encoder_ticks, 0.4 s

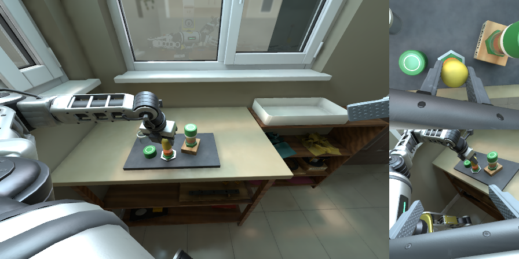R joints 68 35 -17 130 -66 87 17, 277 -58 398, -1 86 -52, 98 -10 -19, 110. L joints 66 81 -73 131 -116 80 69, 380 331 103, 32 11 -94, 31 -95 -1, 38. Torso joints 385. Camera 114 43 470, 67 39 -63, 51 -86 0
2816,2452,1854,3525,1299,3042,2238,110,2797,2971,1216,3535,731,2959,2838,38,385

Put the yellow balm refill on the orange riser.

2816,2452,1854,3525,1299,3042,2238,110,2768,2966,1198,3527,695,2928,2849,36,385
